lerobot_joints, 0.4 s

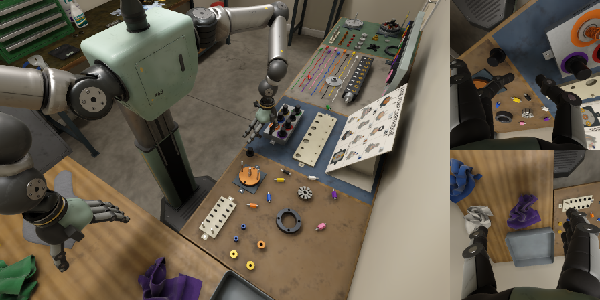R joints 16 131 -13 130 -68 34 36, 325 -455 1264, 0 0 -100, 0 100 0, 126, tips 0 -75 145, 23 74 147, 0 74 147, -23 74 147. L joints 76 71 -101 132 -65 -21 26, 359 277 983, 10 -11 -99, 49 87 -5, 36, tips 0 27 145, 23 -95 136, 0 -26 146, -23 -96 135. Torso joints 895. Base. Camera 696 -380 1789, -42 46 -78, 79 62 -6
{"right_j1.pos": 16.4, "right_j2.pos": 130.9, "right_j3.pos": -12.6, "right_j4.pos": 129.6, "right_j5.pos": -68.1, "right_j6.pos": 34.0, "right_j7.pos": 35.7, "right_grip.pos": 100, "right_thumb_x.pos": 0.0, "right_thumb_y.pos": -75.3, "right_thumb_z.pos": 145.1, "right_index_x.pos": 23.0, "right_index_y.pos": 73.6, "right_index_z.pos": 146.7, "right_middle_x.pos": 0.0, "right_middle_y.pos": 73.6, "right_middle_z.pos": 146.7, "right_ring_x.pos": -23.0, "right_ring_y.pos": 73.6, "right_ring_z.pos": 146.7, "left_j1.pos": 75.9, "left_j2.pos": 71.3, "left_j3.pos": -101.5, "left_j4.pos": 132.0, "left_j5.pos": -64.9, "left_j6.pos": -21.2, "left_j7.pos": 25.8, "left_grip.pos": 28, "left_thumb_x.pos": 0.0, "left_thumb_y.pos": 27.5, "left_thumb_z.pos": 145.2, "left_index_x.pos": 23.0, "left_index_y.pos": -95.1, "left_index_z.pos": 135.6, "left_middle_x.pos": 0.0, "left_middle_y.pos": -25.8, "left_middle_z.pos": 146.5, "left_ring_x.pos": -23.0, "left_ring_y.pos": -95.6, "left_ring_z.pos": 135.2, "t1.pos": 895.3, "forward.pos": 0.0, "left.pos": 0.0, "turn_left.pos": 0.0}

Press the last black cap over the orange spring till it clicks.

{"right_j1.pos": 16.7, "right_j2.pos": 130.9, "right_j3.pos": -12.8, "right_j4.pos": 129.8, "right_j5.pos": -68.1, "right_j6.pos": 34.0, "right_j7.pos": 35.7, "right_grip.pos": 100, "right_thumb_x.pos": 0.0, "right_thumb_y.pos": -75.3, "right_thumb_z.pos": 145.1, "right_index_x.pos": 23.0, "right_index_y.pos": 73.6, "right_index_z.pos": 146.8, "right_middle_x.pos": 0.0, "right_middle_y.pos": 73.6, "right_middle_z.pos": 146.8, "right_ring_x.pos": -23.0, "right_ring_y.pos": 73.6, "right_ring_z.pos": 146.8, "left_j1.pos": 72.1, "left_j2.pos": 53.8, "left_j3.pos": -102.8, "left_j4.pos": 129.9, "left_j5.pos": -72.3, "left_j6.pos": -24.0, "left_j7.pos": 47.3, "left_grip.pos": 29, "left_thumb_x.pos": 0.0, "left_thumb_y.pos": 28.3, "left_thumb_z.pos": 145.0, "left_index_x.pos": 23.0, "left_index_y.pos": -102.9, "left_index_z.pos": 129.0, "left_middle_x.pos": 0.0, "left_middle_y.pos": -26.3, "left_middle_z.pos": 146.4, "left_ring_x.pos": -23.0, "left_ring_y.pos": -102.6, "left_ring_z.pos": 129.2, "t1.pos": 895.4, "forward.pos": -0.2, "left.pos": 0.1, "turn_left.pos": 0.0}
